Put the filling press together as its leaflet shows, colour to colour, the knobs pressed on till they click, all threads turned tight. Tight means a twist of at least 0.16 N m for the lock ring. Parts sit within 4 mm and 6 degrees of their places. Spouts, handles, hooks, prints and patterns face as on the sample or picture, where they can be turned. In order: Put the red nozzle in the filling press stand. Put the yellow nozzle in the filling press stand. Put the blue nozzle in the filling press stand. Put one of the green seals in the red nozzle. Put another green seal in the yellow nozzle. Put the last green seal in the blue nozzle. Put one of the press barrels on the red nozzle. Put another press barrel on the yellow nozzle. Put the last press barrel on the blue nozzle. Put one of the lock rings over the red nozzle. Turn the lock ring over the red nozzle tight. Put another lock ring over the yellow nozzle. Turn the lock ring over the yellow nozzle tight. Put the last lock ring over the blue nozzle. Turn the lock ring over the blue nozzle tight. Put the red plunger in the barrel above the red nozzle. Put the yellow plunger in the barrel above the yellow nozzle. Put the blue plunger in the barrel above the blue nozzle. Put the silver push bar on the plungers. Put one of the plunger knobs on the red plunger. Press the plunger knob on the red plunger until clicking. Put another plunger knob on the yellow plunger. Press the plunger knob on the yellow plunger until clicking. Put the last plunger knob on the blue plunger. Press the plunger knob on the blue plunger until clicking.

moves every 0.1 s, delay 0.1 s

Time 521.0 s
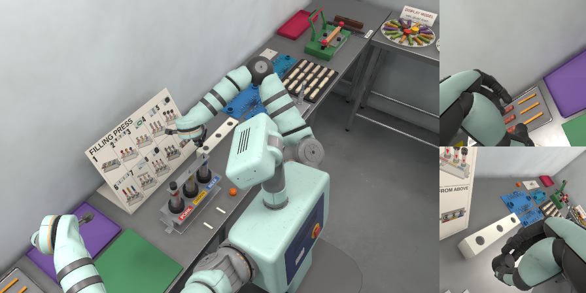C549 R482748472500600501535499594016t513525604i521554605m505554605e535677486 L399717351500600500594500465021t514484590i514438592m505463563e466689285

R489479453
R493481455
R495483458
R497486465
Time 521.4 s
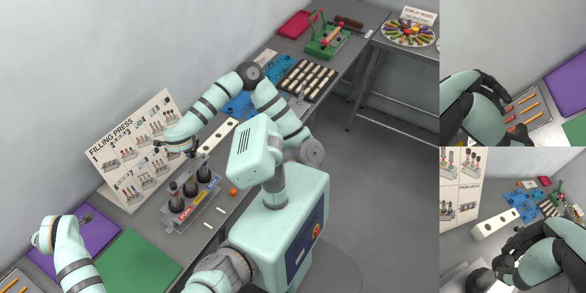C549 R477740452500600501535499594016t513525604i521554605m505554605e525672473 L399717351500600500594500465021t514484590i514438592m505463563e466689285

R499488472
R499491479
R500493486
R501496493
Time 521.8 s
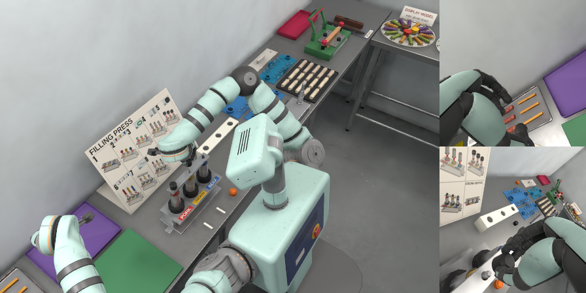C549 R476735440500600501535499594016t513525604i521554605m505554605e522670463 L399717351500600500594500465021t514484590i514438592m505463563e466689285

hold
hold
hold
R501505500501500499500
R501512500503500499500
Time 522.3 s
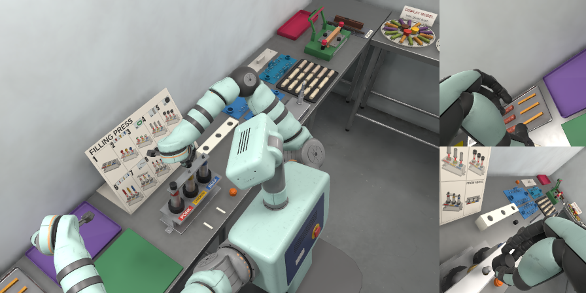C549 R476735439500600501535499594016t513525604i521554605m505554605e521669462 L399717351500600500594500465021t514484590i514438592m505463563e466690285

R501512500
R501509500
R502507501
R502505501500500500500
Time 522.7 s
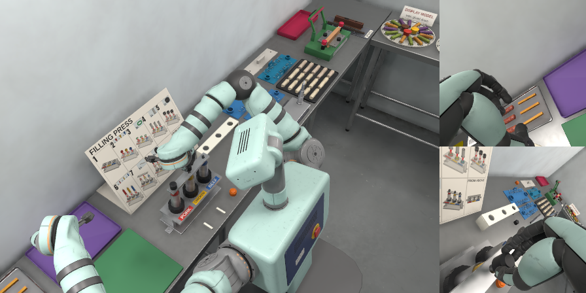C549 R475740439501600503535497594016t513525604i521554605m505554605e518672461 L399717351500600500594500465021t514484590i514438592m505463563e466690285

R502505500
R501504500e495507502
R501502500
hold
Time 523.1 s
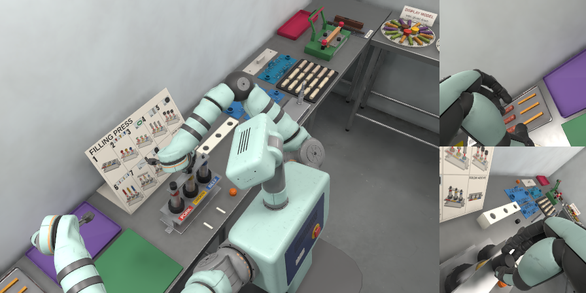C549 R475743439501600503535496594016t513525604i521554605m505554605e517674462 L399717351500600500594500465021t514484590i514438592m505463563e466690285

hold
hold
hold
R502499501500502500500t501511497i498493498m500494498
R502499501500504500500t500504499i499498499m500498499
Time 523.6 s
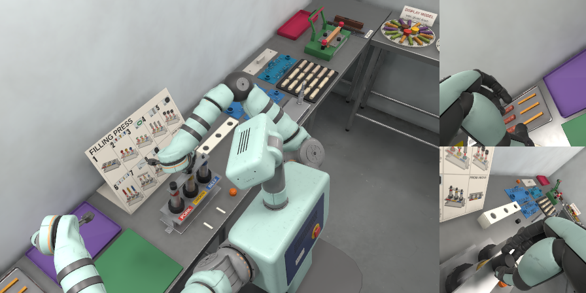C549 R475743439501600503535496594016t513525604i521554605m505554605e517674462 L399717351500600500594500465021t514484590i514438592m505463563e466690285

Rt500499500i500501500m500501500
R501497500t500499500i501501500
R502490500t500499500i500502500m500502500
R503484500t500498500i500502500m500502500
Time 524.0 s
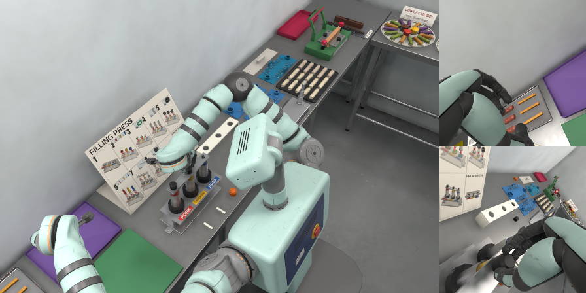C549 R475743439502600503538496592020t513523604i520555605m505556605e517675462 L399717351500600500594500465021t514484590i514438592m505463563e466690285

R502487500t500497500i500503500m500503500
Rt500498500i500503500
Ri500503500
Rt500499500
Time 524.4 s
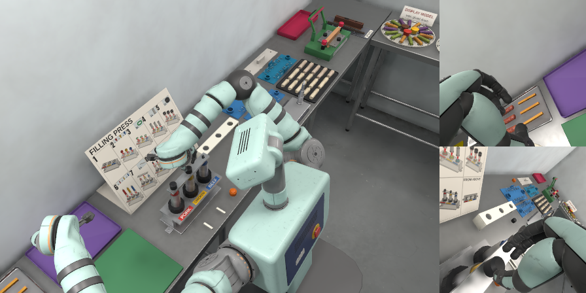C549 R476739439501600503538496592025t513521604i521558605m505559605e519672461 L399717351500600500594500465021t514484590i514438592m505463563e466690285

Rt500502500i499497500m501497500
R502499500500498500500t500504500i499495500m501495500
R502499499500496500500i500495500
Rt500504500i500495500m500495500
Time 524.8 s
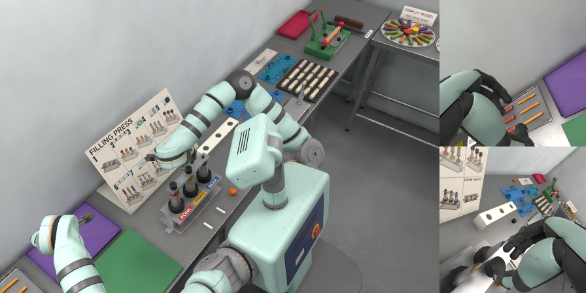C549 R476739439502600503537496593022t513522604i520557605m505557605e519672461 L399717351500600500594500465021t514484590i514438592m505463563e466690285

R501499500t500503500i500495500m500495500
Rt500503500i500494500m500495500
Rt500503500i500494500m500495500
R502500500t500503500i500494500m500495500
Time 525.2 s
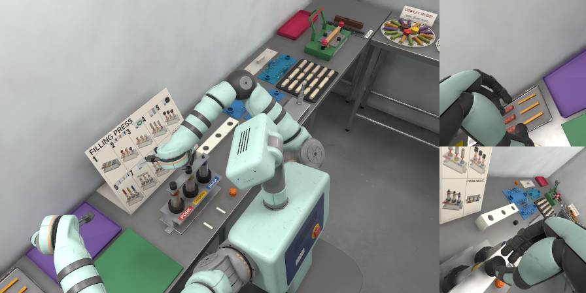C549 R475739439502600503535496594012t513526604i520551606m506551605e519672461 L399717351500600500594500465021t514484590i514438592m505463563e466690285

R502501500t500504500i500494500m500495500
R502503501i500494500m500494500
R502505501t500504500
R501506500t500504500i500498499
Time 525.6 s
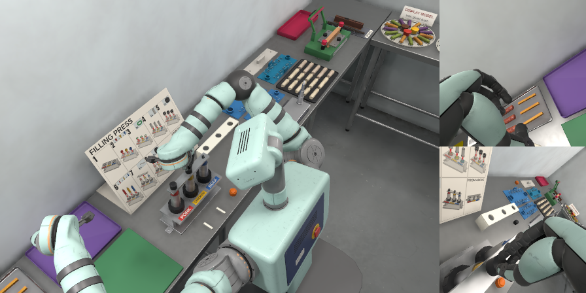C549 R476740439502600503535496594002t513530604i520544606m506544605e518672461 L399717351500600500594500465021t514484590i514438592m505463563e466690285

R501508500t500504500
R501509501t500506498i499496499m500499500
R500509501500500500500
R500509501i499495498
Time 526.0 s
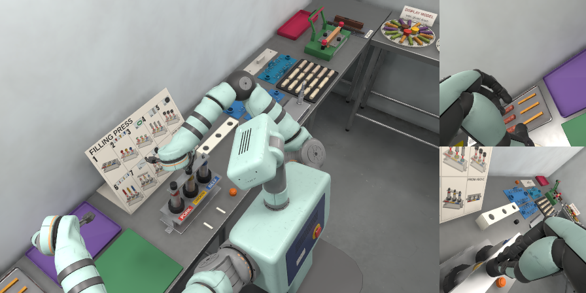C549 R476741439501600503535497594000t513532605i520542605m505540604e518673462 L400717351500600500594500465021t514484590i514438592m505463563e465690285

hold
Ri498495498
hold
R501508500
R501500500t501499500i500502501m500507502
R502492503t500487501i502514502m501519503
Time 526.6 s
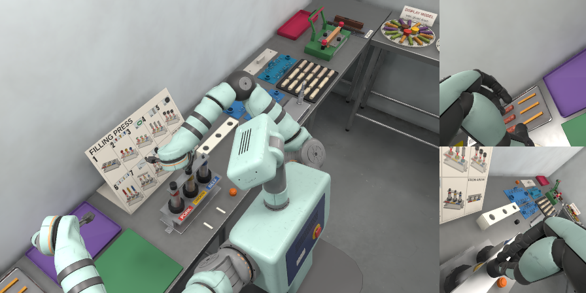C549 R475741439501600503535497594000t512532604i521542605m505539603e518673462 L399717351500600500594500465021t514484590i514438592m505463563e465690286

R506490517t500479501i500524501m502527502
R511494531t500481500i499522499m500522500
R514504542i499515498
R514513546i499507499
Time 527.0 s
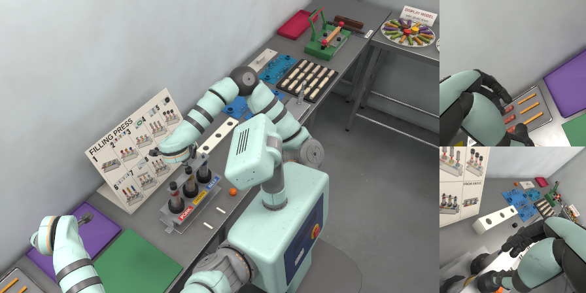C549 R477739446501600503535497594035t512515605i521561607m507564606e523671466 L399717351500600500594500465021t514484590i514438592m505463563e466690285

R513518547500500500500e516513534
R513520547
R514520546500500500500
R517519545
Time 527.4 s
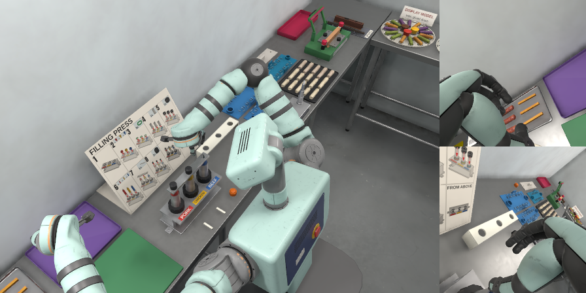C549 R482746467501600503535497594045t513510604i520568606m506568605e531675481 L399717351500600500594500465021t514484590i514438592m505463563e466690285

R520519544500500501500
R521519543
R524520542500500500500
R526520540
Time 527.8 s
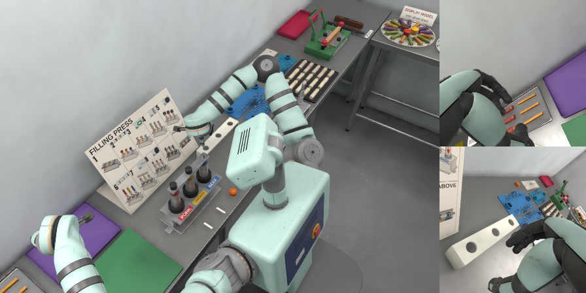C549 R490755486500600502535498594046t513510604i520568606m506568605e542680493 L399717351500600500594500465021t514484590i514438592m505463563e466689285

R528520539500500500500
R531519538
R533519536
R534519534500500501500
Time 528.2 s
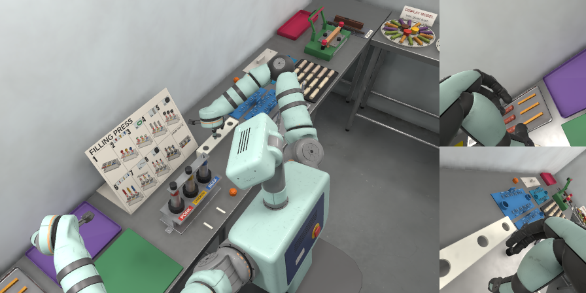C549 R502765504501600501535499594046t513510604i520568606m506568605e556686501 L399717351500600500594500465021t514484590i514438592m505463563e466689285

R535519533
R535519532500500500500
R532518529
R528517526e527516504
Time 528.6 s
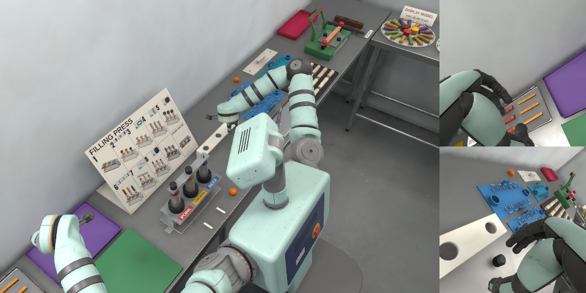C549 R517774519500600500534500594046t513510604i520568606m506568605e573693505 L399717351500600500594500465021t514484590i514438592m505463563e466689285

R523516521e521516503
R517515515500500500500e512512502
R510513508
R504511502
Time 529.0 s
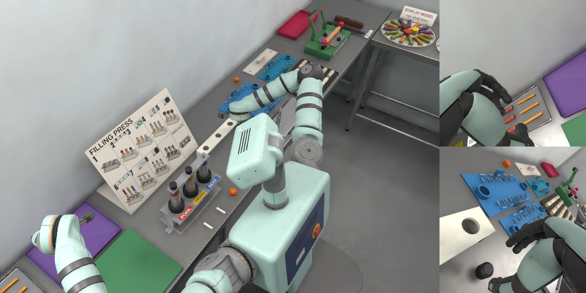C549 R527782528500600500534500594046t513510604i520568606m506568605e583699507 L399717352500600500594500465021t514484590i514438592m505463563e466690285

R501506499
hold
hold
hold
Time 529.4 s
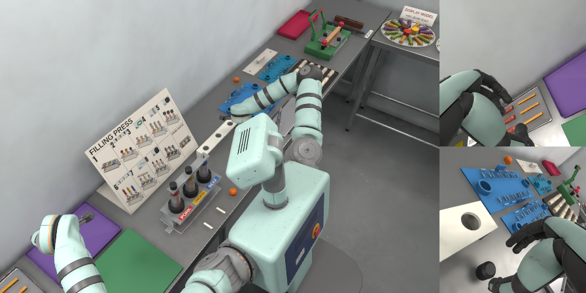C549 R528785529500600500535500594046t513510604i520568606m506568605e582700507 L399717351500600500594500465021t514484590i514438592m505463563e466690285

R501499500
R501500500t500504500i500497500m500497500
R500507500t500509500i500492500m500492500
R501515499t500512500i500488500m500488500
R501519499t500511500i500488499m500488500
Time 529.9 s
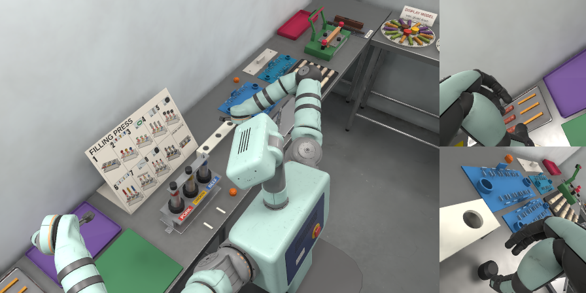C549 R528788529500600500535500594035t513515604i520563606m506563605e581701507 L399717351500600500594500465021t514484590i514438592m505463563e466690285

R501519499t500505500i500493499m500495500
R501514500t500502500i500496500m500496500
R501508500t500499500i500501500m500499500
Rt500504499i499498500m500497499
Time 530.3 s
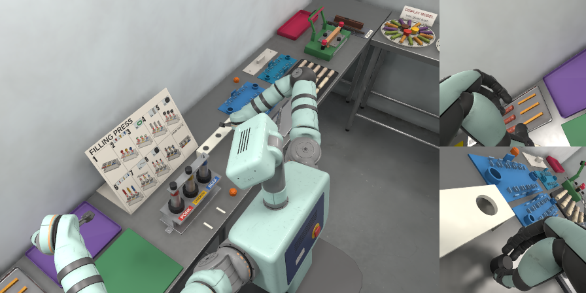C549 R528795529500600500535500594020t513522604i520554605m506555605e577704509 L399717351500600500594500465021t514484590i514438592m505463563e466690285

R501500499t501508498i499497499m500496498
Rt501510498i499495499m500495498
Rt501510498
Rt501511497i500495498m499494498
Rt501512497i500494498m499493498
hold
R500499499t501512497
Rt501513497
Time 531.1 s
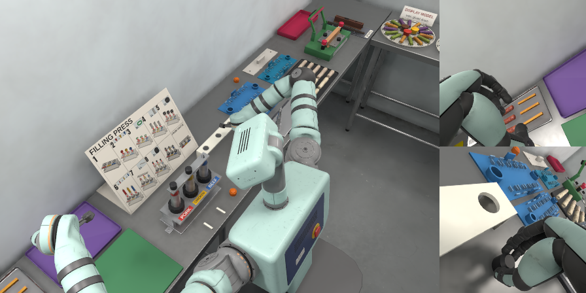C549 R528796529500600500535500594017t513524604i520553605m505554605e577704509 L399717351500600500594500465021t514484590i514438592m505463563e466690285

Rt501513496
Ri498494498m500493497
Rt501514496
R501493499i499493498m500492497
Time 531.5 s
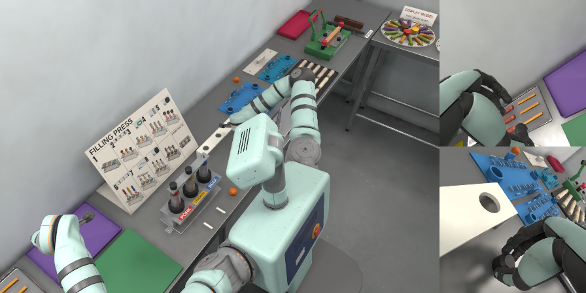C549 R528796529500600500535500594017t513524604i520553605m505554605e577704509 L399717351500600500594500465021t514484590i514438592m505463563e466690285

R501483499
R500472497t500515495
R497462493
R492458483t501516495i498492498m500491497
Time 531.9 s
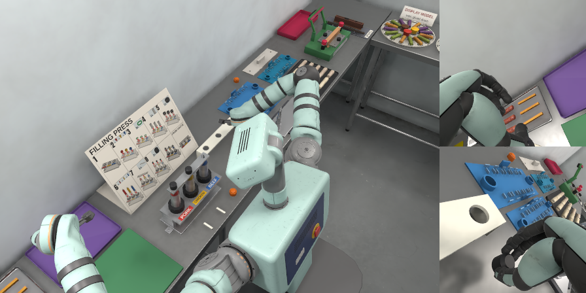C549 R527787528500600500535500594017t513524604i521553605m505554605e580702508 L399717352500600500594500465021t514484590i514438592m505463563e466690285

R485460471
R480466463
R477470459
R477472458t501515496i499493498m499492497
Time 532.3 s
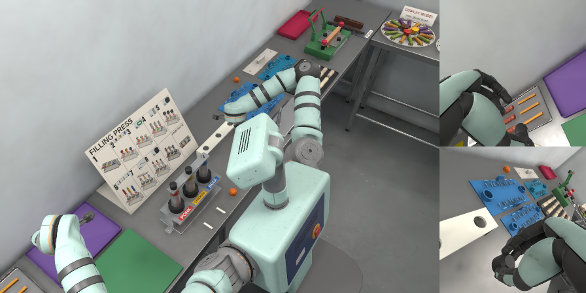C549 R520771515500600501534499594017t513524604i520553605m506554605e579695506 L399717351500600500594500465021t514484590i514438592m505463563e466690285

R477473457t501514496
R477474456t501513496i499494498e463479489
R477473457t501512496m500493497
R476473457t501511497i499495498
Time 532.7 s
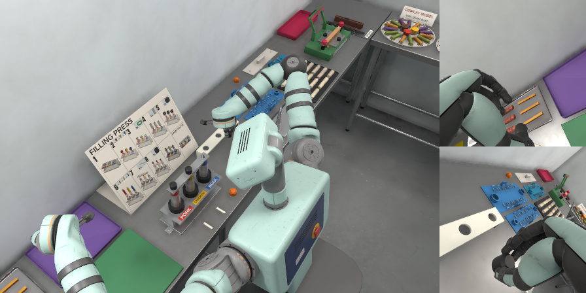C549 R510760496500600501534499594017t512524604i520553605m505554605e565687502 L399717351500600500594500465021t514484590i514438592m505463563e466690285

R476473457
R476473456t501515496i499494498m500492497
R477474456t501516495i499493498
R478475458t502517495
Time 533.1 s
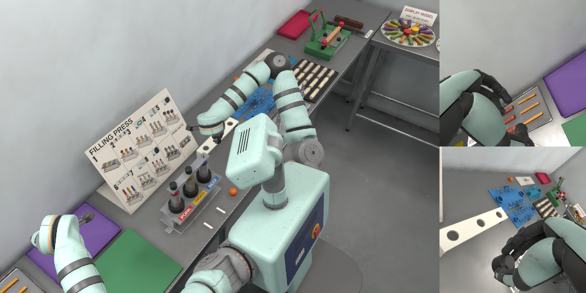C549 R499748477500600501535499594017t513524604i520553605m505554605e550678494 L399717351500600500594500465021t514484590i514438592m505463563e466690285

R479476462m500491497
R482479467
R486483472t501516495
R490486479t501514495m499492496
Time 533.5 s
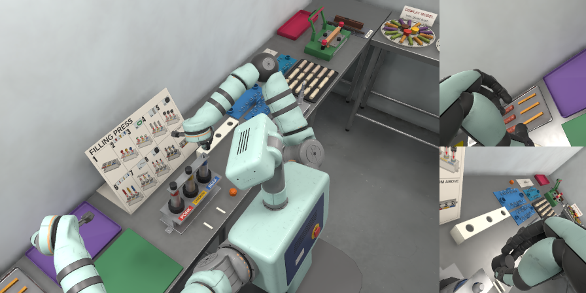C549 R490739461500600501535499594017t513524604i520553605m506554606e538672483 L399717351500600500594500465021t514484590i514438592m505463563e466690286

R493489485t501513496i499494498m499492497
R496493491m499493497
Rt501515496i498493498m500492497
Rt501516495
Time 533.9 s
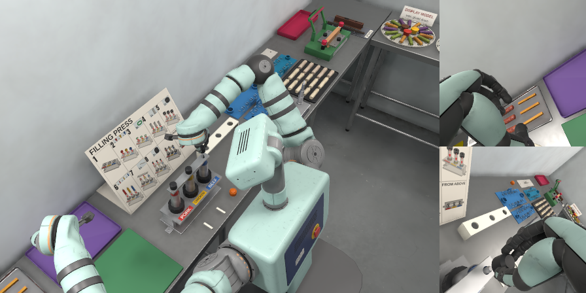C549 R487735455500600500535499594017t513524604i520553605m505554605e534670477 L399717351500600500594500465021t514484590i514438592m505463563e466690286

Rm500491496
R502499500
hold
hold
hold
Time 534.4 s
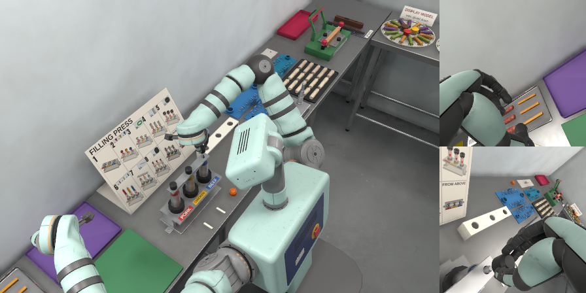C549 R487735455500600500535500594017t513524604i520553605m505553605e533670477 L399717351500600500594500465021t514484590i514438592m505463563e466690285

R502499501
hold
hold
hold
R502506500500500498500
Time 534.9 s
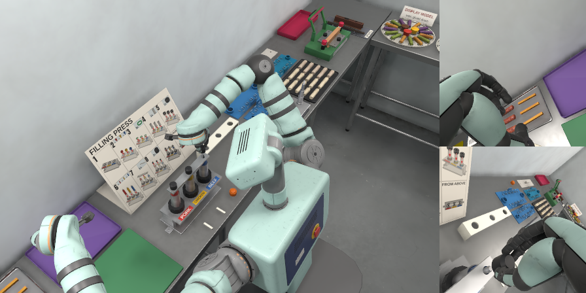C549 R487735455500600500535500594017t513524604i520553605m505553605e534670477 L399717351500600500594500465021t514484590i514438592m505463563e466690285

R502512501499500497500
R501512501499500498500
R501509501
R501506501
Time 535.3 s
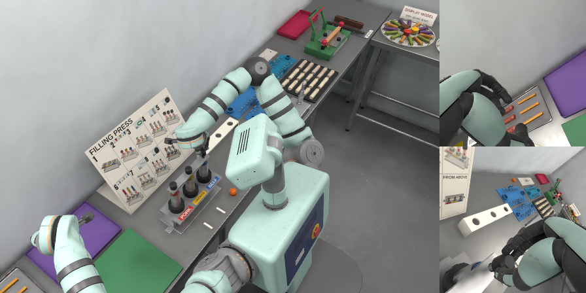C549 R487740456504600500535499594017t513524604i520553605m505553605e531672478 L399717351500600500594500465021t514484590i514438592m505463563e466690285

R502505500
R502505500
R501505500
R501503500
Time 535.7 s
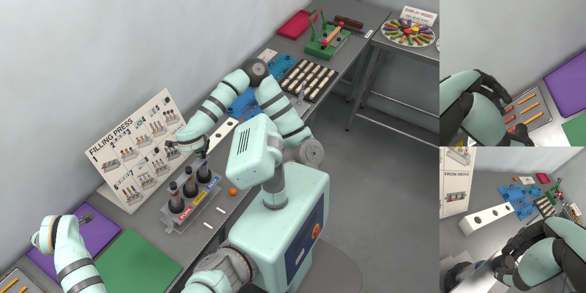C549 R487743456503600500535499594017t513524604i520553605m505553605e530674479 L399717351500600500594500465021t514484590i514438592m505463563e466690285

hold
hold
R502498500500502500500t500512497i499495499m500494498
R502498500500504500500t500504499i500498499m500498499
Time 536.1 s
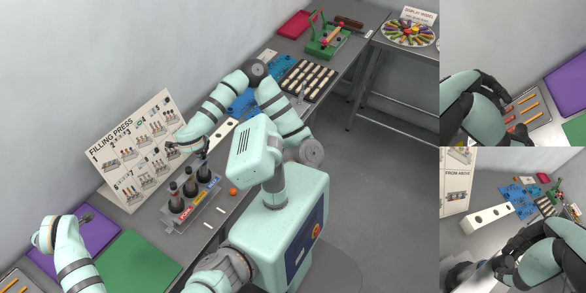C549 R487743456503600500535499594017t513524604i520553605m505554605e529674479 L399717351500600500594500465021t514484590i514438592m505463563e466690285

Rt500499500i500501500m500501500
R501498500t500499500i500501500m500501500
R502490499502500501500t500498500i500502500m500502500
R503483499504500503500t500498500i500502500m500502500
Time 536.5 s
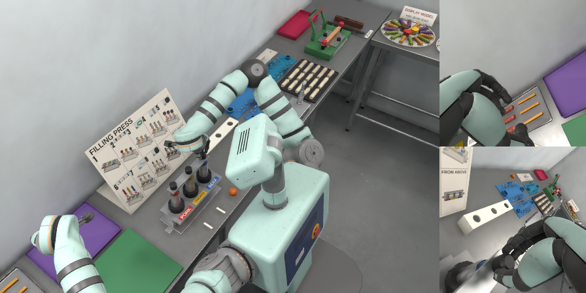C549 R487743456503600500538499593021t513522604i520555605m505555606e529674478 L399717351500600500594500465021t514484590i514438592m505463563e466690285

R503487499503500502500t500497500i500503500m500503500
Ri500503500m500503500
Rt500499500i500503500
hold
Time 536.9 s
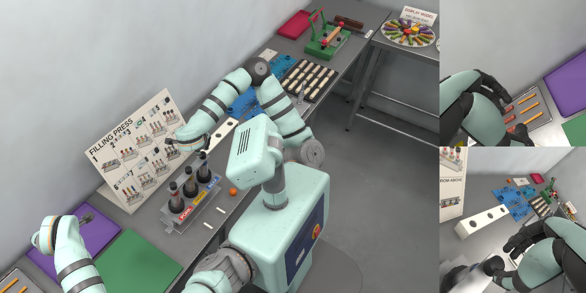C549 R487739455501600503538496592026t512519604i520558605m506559606e531671476 L399717351500600500594500465021t514484590i514438592m505463563e466690285

R501499500
hold
R502498500500499501500t500505500i500495500m500494500
R501499500500497501500
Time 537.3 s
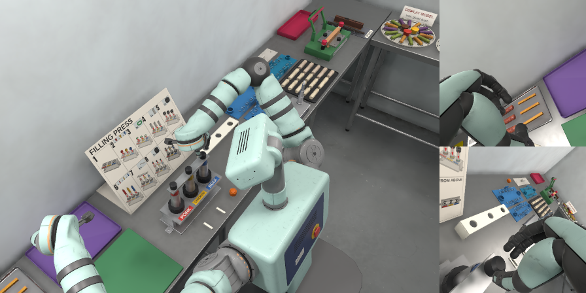C549 R487739455501600503538496593027t512519604i520559605m506559606e531671476 L399717351500600500594500465021t514484590i514438592m505463563e466690286

R501499499500497500500t500505500i500495500m500494500
Rt500504500i500495500m500494500
R501499500t500503500i500495500m500494500
Rt500504500i500495500m500494500
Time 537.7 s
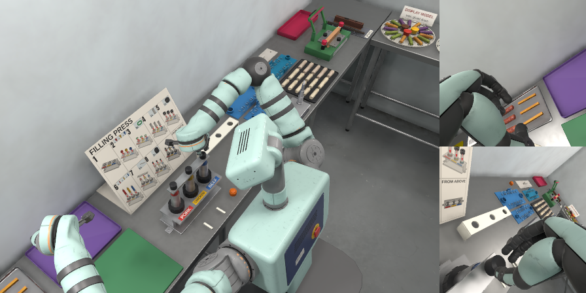C549 R487739455501600503535496594014t513525604i520552605m506551606e531671476 L399717351500600500594500465021t514484590i514438592m505463563e466690285

Rt500504500i500495500m500494499
R502500501t500504500i500495500m500494499
R502502500t500504500i500494500m500495500
R501504500t500504500i500494500
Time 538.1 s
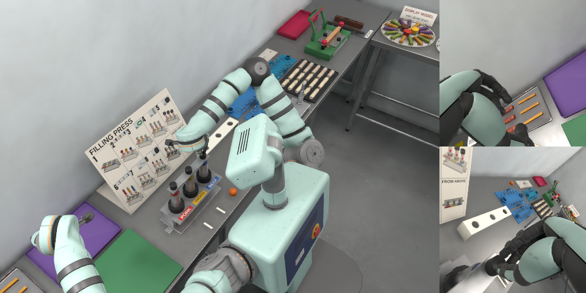C549 R487739455501600503535496594003t513530604i520546606m506544605e531671476 L399717351500600500594500465021t514484590i514438592m505463563e466690285

R501505500t500504500
R502508500t500505500
R501509501
R501510501t501508497i499496499m500498499
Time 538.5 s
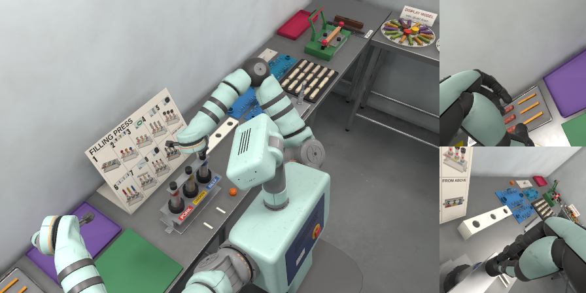C549 R487740455500600504535496594000t513533605i520542605m505541605e530672477 L399717351500600500594500465021t514484590i514438592m505463563e466690285

Rt501513495i498494498m499496498
Rt502517493i497491496m499492497
Rt501511496i498494497m499494498
R501510501t501507497i499495498m500497499
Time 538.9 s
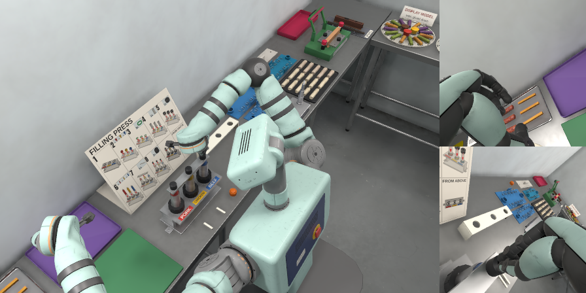C549 R487740455500600504535496594000t513534605i520541605m506538604e530672477 L399717351500600500594500465021t514484590i514438592m505463563e465690286

hold
R501505501t500504499i500498500m500502501
R501495500t499490501i502513503m502516503
R507482504t499473501i501530502m502533502e512492502
R518469511t500468500i502536500m500535500
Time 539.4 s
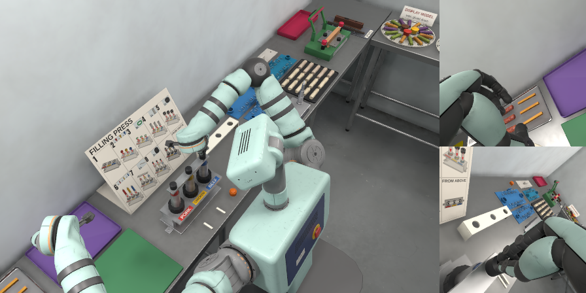C549 R487740455501600504535496594000t513532605i521542606m506542606e530672476 L399717351500600500594500465021t514484590i514438592m505463563e465690286

R528466517t500476499i499525498m498525498
R533470521i498516496
R530476521i498506498
R525481518
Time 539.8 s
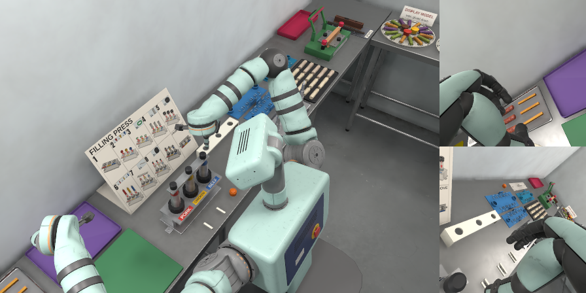C549 R497727462500600503535497594062t512502605i521576606m505577605e546665480 L399717351500600500594500465021t514484590i514438592m505463563e466689285

R519485514m500501500
R514489510
R510493507
R506496503
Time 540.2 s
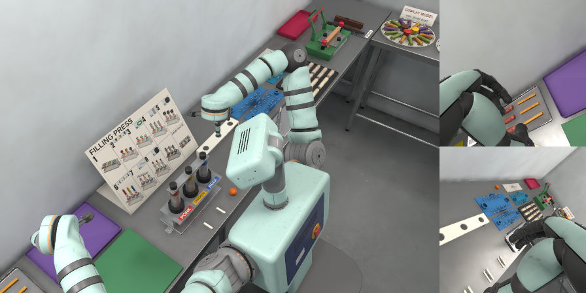C549 R505720468501600503535497594066t512500605i520579605m505579605e559662482 L399717351500600500594500465021t514484590i514438592m505463563e466690285

hold
hold
hold
hold
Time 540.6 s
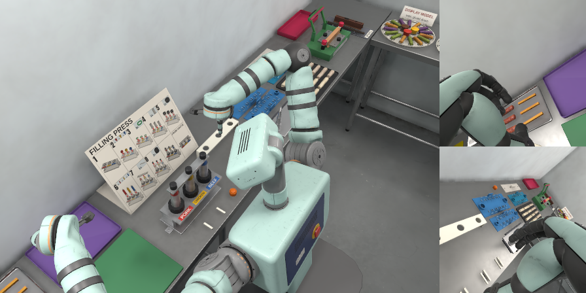C549 R506720469501600503535497594066t512500605i520579605m505579605e560662482 L399717351500600500594500465021t514484590i514438592m505463563e466690285

hold
hold
hold
hold
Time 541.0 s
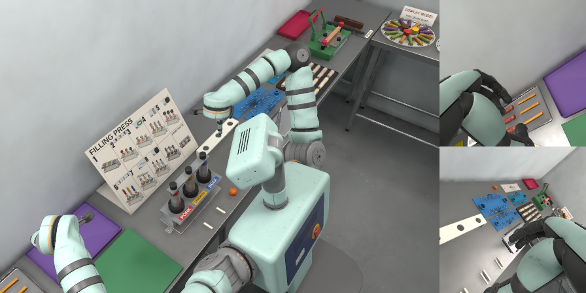C549 R506720469501600503535496594066t512500605i520579605m505579605e560662482 L399717351500600500594500465021t514484590i514438592m505463563e466690285

hold
hold
hold
hold
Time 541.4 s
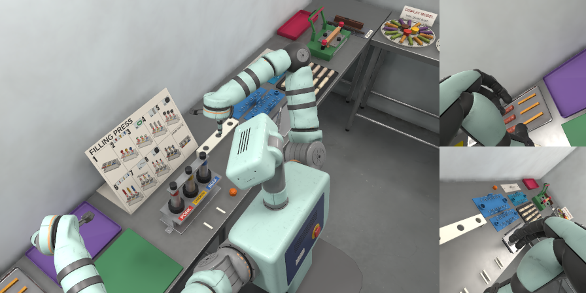C549 R506720469501600503535496594066t512500605i520579605m505579605e560662482 L399717351500600500594500465021t514484590i514438592m505463563e466690285

done
